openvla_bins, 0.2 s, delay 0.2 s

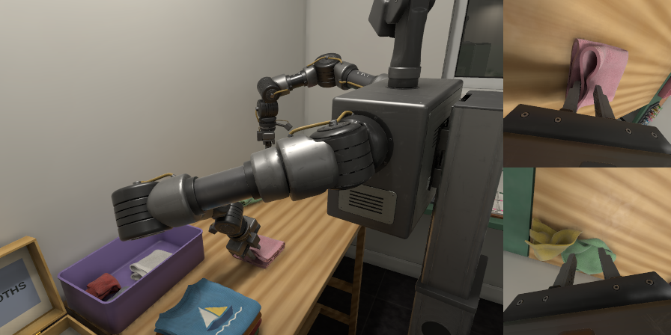R 71 -43 1382, 4 93 37, 2 37 -93, 41. L 8 261 1032, 33 62 72, 45 -77 45, 26. Base. Camera 662, -4 -93 -37

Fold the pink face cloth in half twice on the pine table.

128 128 128 128 128 128 95 124 129 122 125 127 131 59 128 128 128
